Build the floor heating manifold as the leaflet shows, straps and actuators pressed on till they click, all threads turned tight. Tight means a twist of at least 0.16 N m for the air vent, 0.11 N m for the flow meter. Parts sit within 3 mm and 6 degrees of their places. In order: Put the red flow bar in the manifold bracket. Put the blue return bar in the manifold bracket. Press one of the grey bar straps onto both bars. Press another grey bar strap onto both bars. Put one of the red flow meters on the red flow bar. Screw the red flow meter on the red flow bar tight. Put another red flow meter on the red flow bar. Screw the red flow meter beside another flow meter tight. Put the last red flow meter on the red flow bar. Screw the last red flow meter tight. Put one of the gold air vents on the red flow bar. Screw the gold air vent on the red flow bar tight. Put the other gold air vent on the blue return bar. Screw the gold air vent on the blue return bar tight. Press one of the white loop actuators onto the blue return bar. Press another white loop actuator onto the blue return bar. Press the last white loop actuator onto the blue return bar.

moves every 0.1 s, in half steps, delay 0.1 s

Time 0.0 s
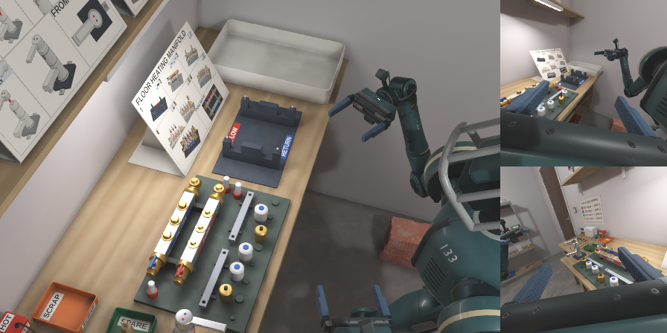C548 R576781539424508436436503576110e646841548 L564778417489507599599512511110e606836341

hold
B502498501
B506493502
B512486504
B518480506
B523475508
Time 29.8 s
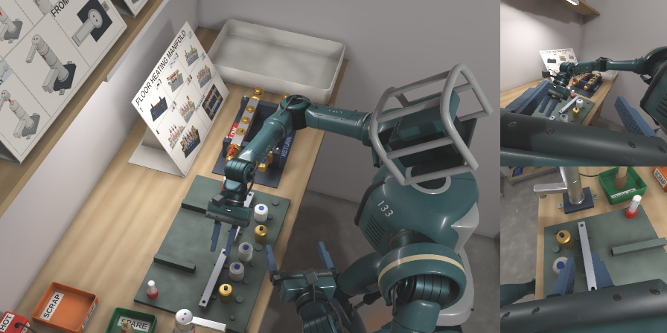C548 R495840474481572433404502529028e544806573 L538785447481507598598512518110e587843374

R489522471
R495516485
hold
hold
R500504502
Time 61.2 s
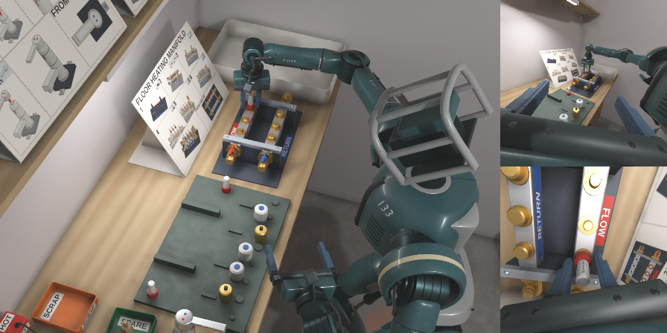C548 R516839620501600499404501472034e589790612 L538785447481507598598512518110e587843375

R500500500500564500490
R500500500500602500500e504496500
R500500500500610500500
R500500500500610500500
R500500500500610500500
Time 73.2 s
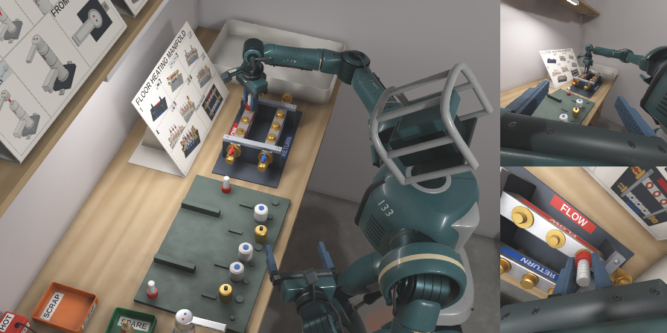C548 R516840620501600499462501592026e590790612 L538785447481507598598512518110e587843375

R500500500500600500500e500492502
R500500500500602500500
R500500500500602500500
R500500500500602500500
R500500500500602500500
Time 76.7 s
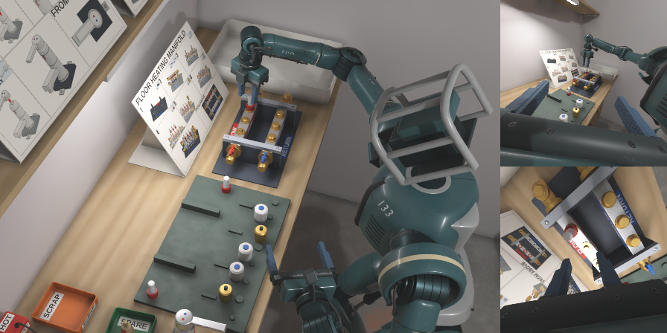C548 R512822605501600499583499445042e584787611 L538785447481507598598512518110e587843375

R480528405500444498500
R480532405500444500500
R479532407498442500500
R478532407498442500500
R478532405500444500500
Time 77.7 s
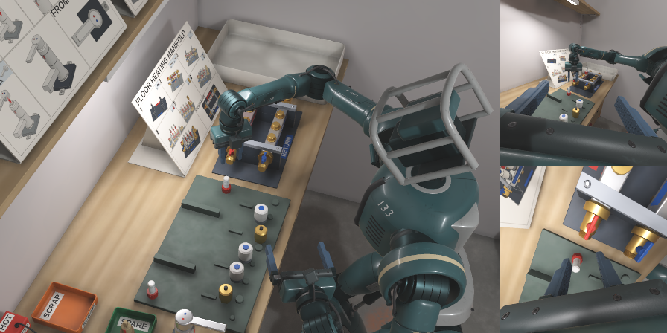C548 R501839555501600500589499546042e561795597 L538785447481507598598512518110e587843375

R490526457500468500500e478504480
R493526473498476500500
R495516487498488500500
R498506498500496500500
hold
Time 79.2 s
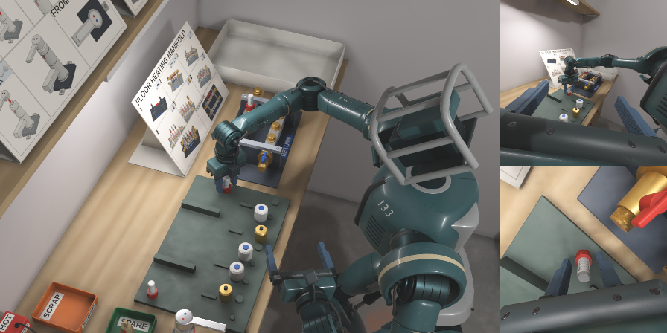C548 R499858548502600499579499562042e559801593 L538785447481507598598512518110e587843375

hold
hold
R500500500500502500460
R500500500500502500460
R500500500500500500464
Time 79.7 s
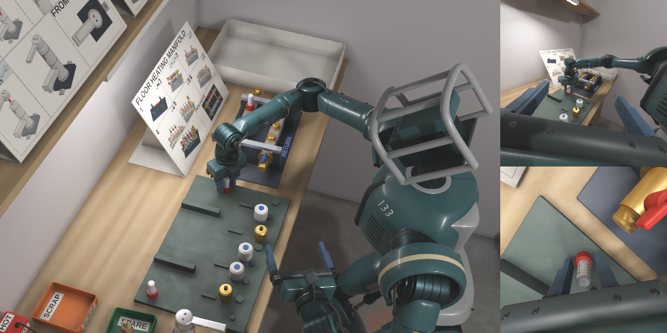C548 R499858548502600499579499561027e559801593 L538785447481507598598512518110e587843375

hold
hold
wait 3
R500472502500492500500
R500440504500480500500
R502418516500464502500
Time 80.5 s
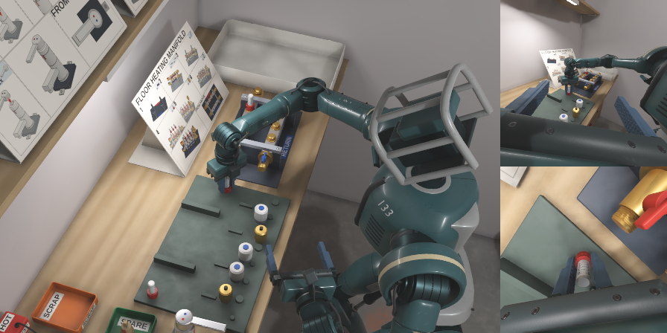C548 R499854549502600499576499565026e558799594 L538785447481507598598512518110e587843375

R507410533500452500500
R512416556500446500500
R516430574500442500500
R521452591500442500500
R522468601500442500500
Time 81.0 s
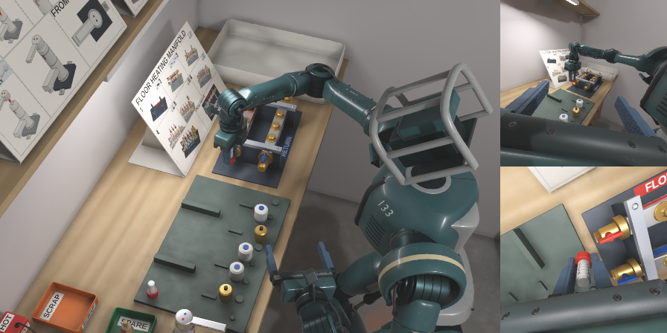C548 R502834560501600499542500591026e564791600 L538785447481507598598512518110e587843375

R523484605500442498500
R523494605500442500500
R521500605500442500500
R520506601502444500500
R519510590502450500500
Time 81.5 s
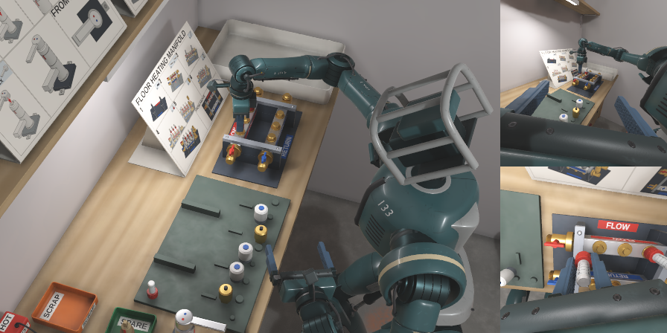C548 R508830591501600498484502599026e581789609 L538785447481507598598512518110e587843375

R518514576500456500500
R512520556500464500500
R506524535502474500500
R503516514502486500500
R502506504
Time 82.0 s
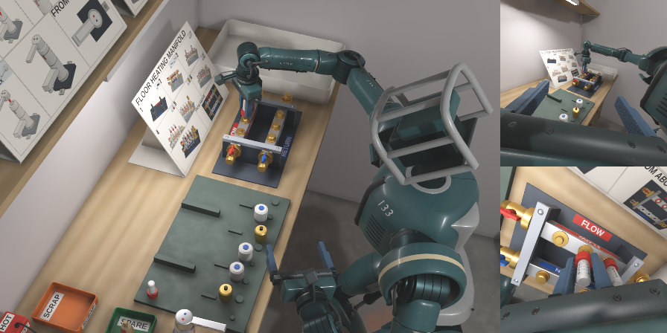C548 R512834607501600499452501588026e586789611 L538785447481507598598512518110e587843375

hold
hold
R498508498
R498516498
R498518498
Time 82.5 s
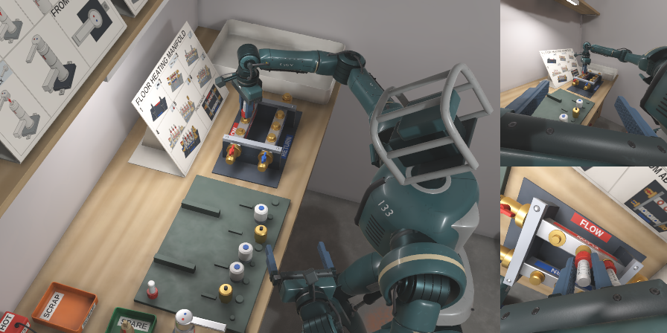C548 R512837607501600499451501587026e586790611 L538785447481507598598512518110e587843375

R500514500
R500512500
R500510500
hold
hold
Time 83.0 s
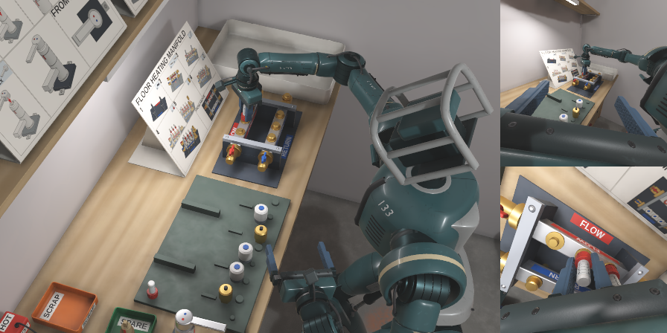C548 R512839607501600499451501587026e586790611 L538785447481507598598512518110e587843375

R500502500500546500505
R500502500500592500500
R500502500500606500500e496496500
R500502500500608500500
R500502500498608500500
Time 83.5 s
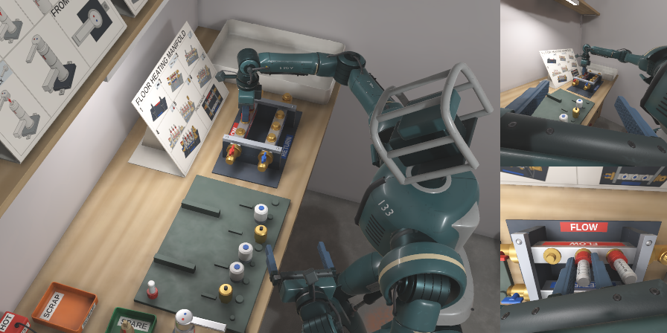C548 R512839607501600499523500597026e586790611 L538785447481507598598512518110e587843375

R500502500498608500500
R500502500500606500500
R500502500500608500500
R500502500498608500500
R500502500500608500500e500494502
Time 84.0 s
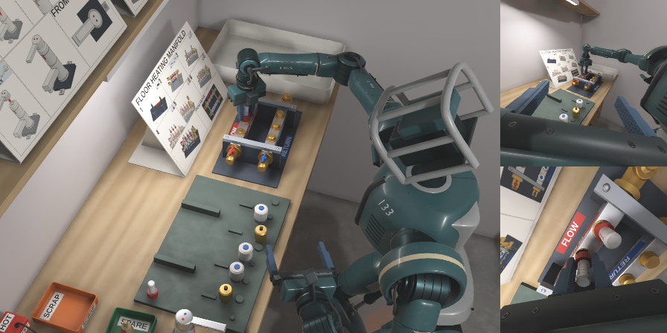C548 R512839607501600499595499531026e586791611 L538785447481507598598512518110e587843375

R500502500500608500500
R500502500500608500500
R500502500500608500500
R500502500500608500500
R500502498500608500500
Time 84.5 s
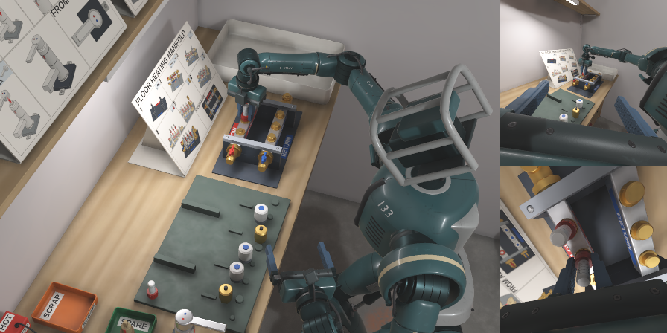C548 R512839607501600499576499435026e586790611 L538785447481507598598512518110e586843374

R500502498500592500500
R500502498500516500500
R500502498500436500510
R500502498500398500509
R500500500500390500500
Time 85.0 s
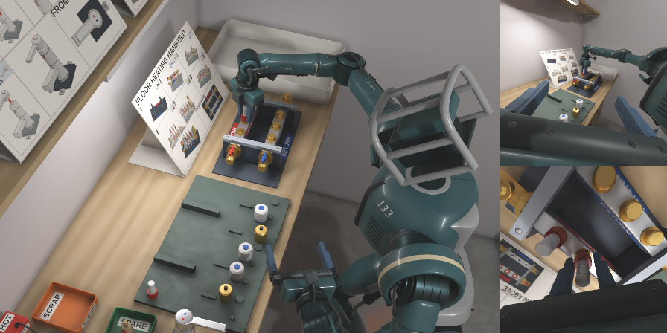C548 R512840607501600499579499439035e586791611 L538785447481507598598512518110e586843374

R500500502500392500500
R500500502500392500500e498494500
R500500500500392500500
R500500500500392500500
R500500500500392500500
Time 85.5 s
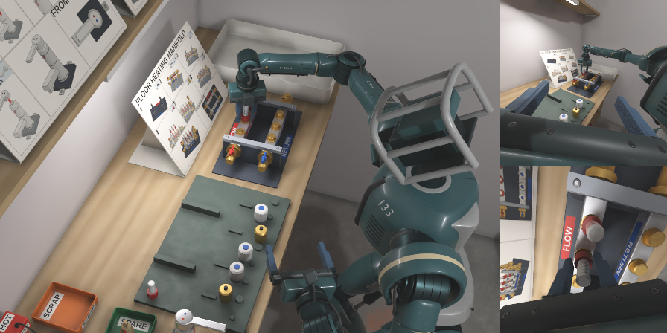C548 R512840607501600499596499527035e586790611 L538785447481507598598512518110e587843375

R498498500500392500500
R500498500500392500500
R500500500498392500500
R500500500498392500500
R500500500500392502500
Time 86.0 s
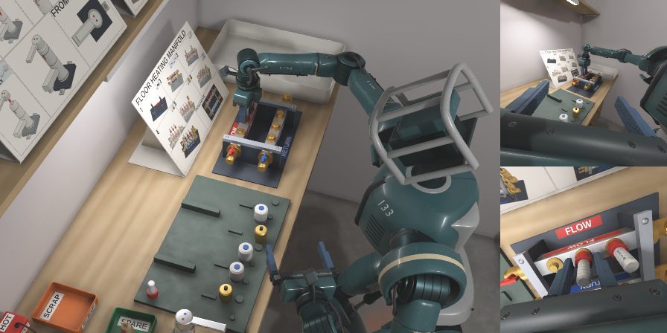C548 R512840607502600499517501599035e586790611 L538785447481507598598512518110e587843375

R500500500500392502500e502492502
R500500500500392500500
R500498500500392500500
R500500500500392500500
R500500500500392500500
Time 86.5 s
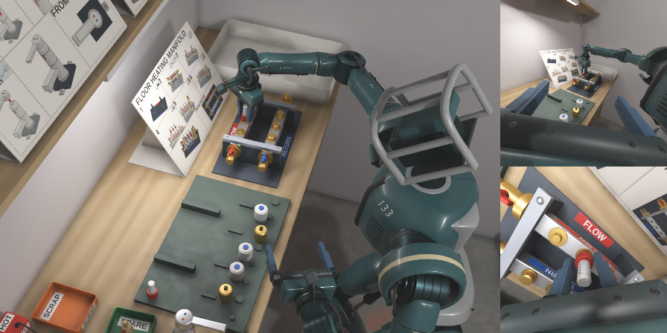C548 R512839607501600499424502565035e586790611 L538785447481507598598512518110e587843375

R500500500500392500500
R500500500500392500500
R500500500500390500500
R500500500500392500500
R500500500500392500500
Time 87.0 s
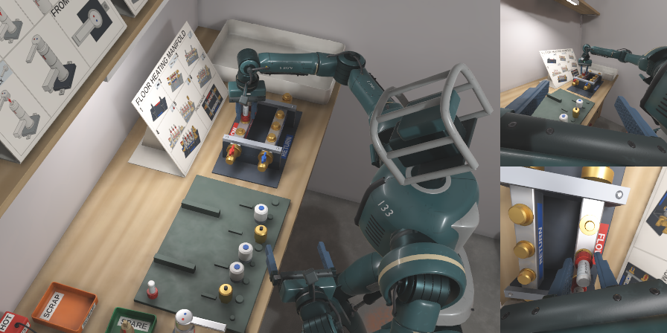C548 R512839607501600499405501468035e586790611 L538785447481507598598512518110e587843375

R500500500500392500500
R500500500500392500500
R500500500500392500500e500490502
R500500500500406500465
R500498502500484500500
